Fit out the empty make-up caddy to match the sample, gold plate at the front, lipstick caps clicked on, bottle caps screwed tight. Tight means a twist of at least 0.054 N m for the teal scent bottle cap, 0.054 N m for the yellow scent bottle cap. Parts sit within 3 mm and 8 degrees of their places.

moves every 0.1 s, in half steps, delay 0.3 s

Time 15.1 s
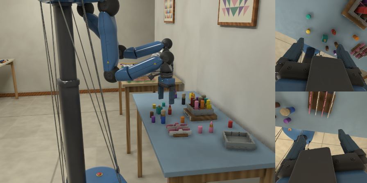C516 R536613578500600500544500410094e463579600 L547604676500600500545500410094e470559688

hold
R500506500 L500506500
R500518500e500518500 L500518500e500518500
R500534500e500536500 L500534500e500536500
R500542500e500544500 L500544500e500544500
R500542500e500542500 L500542500e500542500
R500534500e502540499 L500534500e500540500
R500518500e502524499 L498518501e500524500
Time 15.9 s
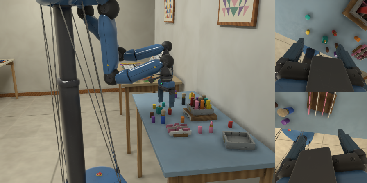C516 R536618578500600500544500410094e463583600 L547609676500600500545500410094e470563688

hold
hold
hold
hold
hold
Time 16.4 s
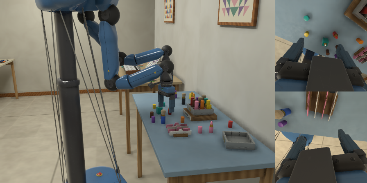C516 R536625578500600500544500410094e463591600 L547616676500600500545500410094e470571688

B501496500
B503487500
B506475500
B510464501
L508502489 B512455501
B513448500
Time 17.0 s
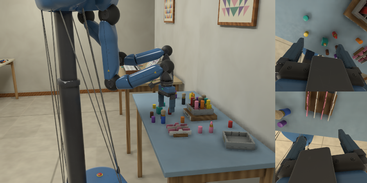C516 R537624577500600500544499410094e465591598 L548616675500600500545500410094e471571686

B514444500
B515442501
B515443501
B514448501
B512454501
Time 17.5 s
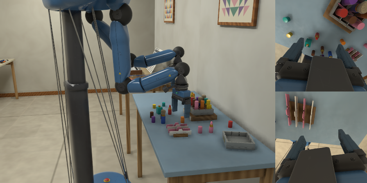C516 R553625559500600500545500410094e482591578 L564616657500600500545500411094e488571666

B510461500
B507471500
B504483500
hold
hold
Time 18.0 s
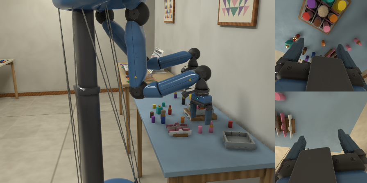C516 R574625535500600500545500411094e500591557 L585616633500600500545500411094e507571645

hold
hold
hold
hold
hold
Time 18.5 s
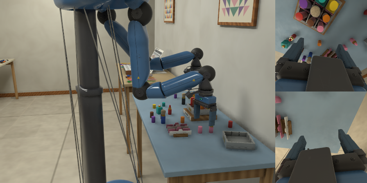C516 R576625533500600500545500411094e503591554 L587616630500600500545500411094e509571642

R498498501
hold
hold
R494500512500502500460 L492512515
R488504526500506500460 L484524530
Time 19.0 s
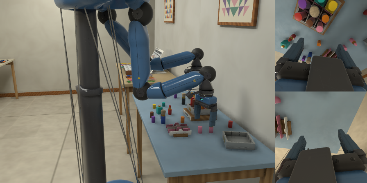C516 R577625532500600500545500411094e503591554 L587616630500600500545500411094e509571642

R476518552500514500460 L468520558
R466532576500520500500 L454506584
R456540592500522500500 L442500601
R453544600502524499460 L439500607
R454546602502524499460 L440500607
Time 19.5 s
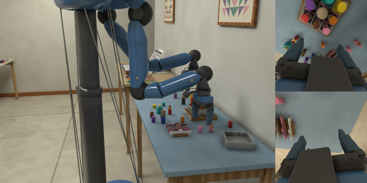C516 R574627539500600500540500408094e498590555 L584620637500600500545500411094e505574645

R455548600502524499467 L441500604
R458548592502522499500 L445504598
R462548583503520501500 L451510591
R472542562503516501500 L462522569
R483532539502510499500 L476528543
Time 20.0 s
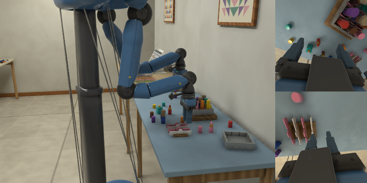C516 R562639565500600499519499402023e484589551 L567619666500600499545499411094e491582656

R493518517 L489520519
L498506505
R500500500
hold
hold
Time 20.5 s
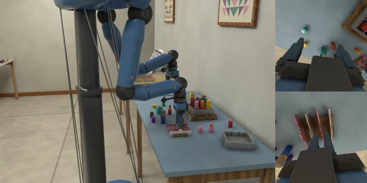C516 R555648579500600499507499400019e483588545 L559624682500600499545499411094e484585660

hold
R500512500
R502524499
R502530499501502502500
R500530500500502500482
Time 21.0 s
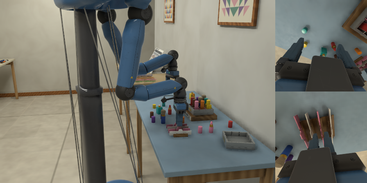C516 R555649580500600500507500400019e483588545 L559625682500600500545500411094e484585660

R500522500
R500512500
hold
hold
hold
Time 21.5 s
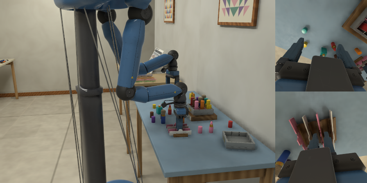C516 R555656579500600500506500400019e484588545 L559625682500600500545500411094e484585660

hold
hold
R498478501
R500454500
R507432497501496502500
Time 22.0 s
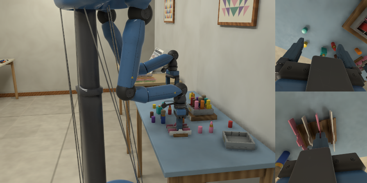C516 R555656579500600500506500400002e484588545 L559625682500600500545500411094e484585660

R518422491501490502500
R544442481500476500500
R571470468500462500500
R595488458498452501500
R608496452497446499500
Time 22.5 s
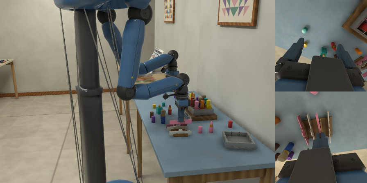C516 R557643579500600501509501400002e484588546 L559625682500600500545500411094e484585660

R613500450499442498500
R613500450499442498500
R613498450499442498500
R612498450499442498500
R612500450499442498500
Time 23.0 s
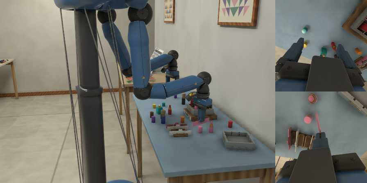C516 R585639566500600501557501418002e504590554 L559625682500600500545500411094e484585660

R612502450497442499500
R608512452497444499500
R599522457499450498500
R571532468501462497500
R544536481501476497500
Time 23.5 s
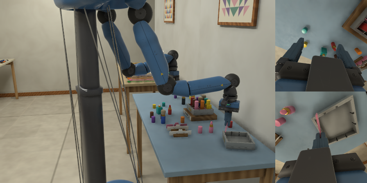C516 R616639552499600500591501459002e533585554 L559625682500600500545500411094e484585660

R520524490499488498500
hold
hold
hold
R500504500
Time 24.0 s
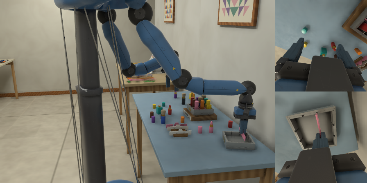C516 R630647546500600500599500484002e551576551 L559625682500600500545500411094e484585660

R500510500
R500518500
R498522501
R498522501
R498522501
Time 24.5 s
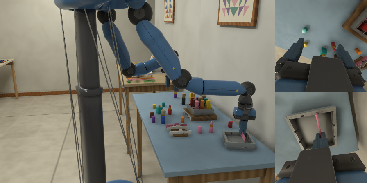C516 R630648546500600500599500484002e551576551 L559625682500600500545500411094e484585660

R498520501
R498514501
hold
hold
R500500500500500500514
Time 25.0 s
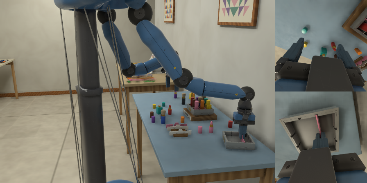C516 R630654546500600500599500484002e552575551 L559625682500600500545500411094e484585660

R500500500500500500510
hold
R500500500
hold
hold
R500494500
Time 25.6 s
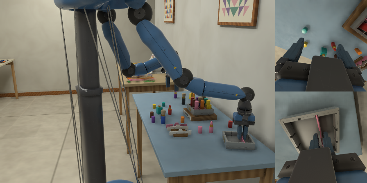C516 R630655546500600500599500484016e553575551 L559625682500600500545500411094e484585660

R500476500
R496456502500502500506
R485448510500508500500
R466452521500516500500
R439470539500530500500
